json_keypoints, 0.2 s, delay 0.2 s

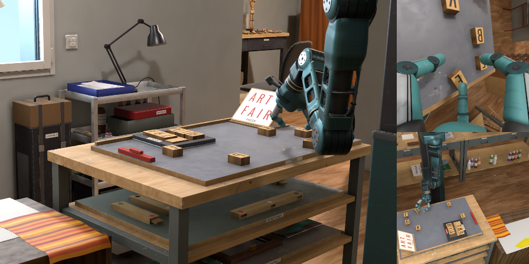R 389 -265 961, 27 -63 -72, -66 -67 34, 69, tips 0 -43 152, 37 21 152, -37 21 153. Base. Camera -729 1382 1347, 66 -72 -22, -73 -68 3
{"arm": {"points": [356.0, -189.3, 1047.6, 418.5, -235.7, 946.0, 359.4, -295.3, 975.9], "thumb": [0.0, -42.9, 152.4], "index": [37.1, 21.4, 152.0], "middle": [-37.1, 21.4, 152.5]}, "base": [0.0, 0.0, 0.000]}

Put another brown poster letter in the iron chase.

{"arm": {"points": [334.5, -207.5, 1032.6, 390.0, -262.3, 931.1, 324.1, -313.6, 961.7], "thumb": [0.0, -43.6, 152.6], "middle": [-36.6, 21.7, 152.5]}, "base": [0.0, 0.0, 0.001]}
